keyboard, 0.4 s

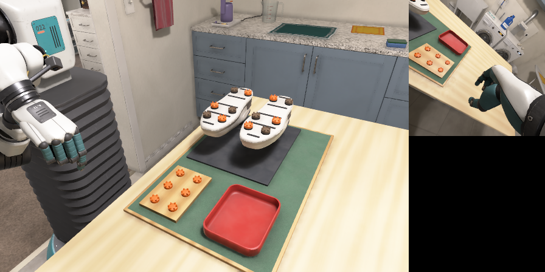R -290 376 480, 0 100 0, 86 0 -50, 20, tips 15 23 124, 16 72 125, 6 44 74, -10 40 66, -21 39 59. Base. Camera 1445, -2 56 83, 100 4 0

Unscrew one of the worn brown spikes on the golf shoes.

> d1 w1 x10 thumb 1 11 -2 index 2 -10 -2 middle 0 0 -2 ring 0 0 -2 little 0 0 -2
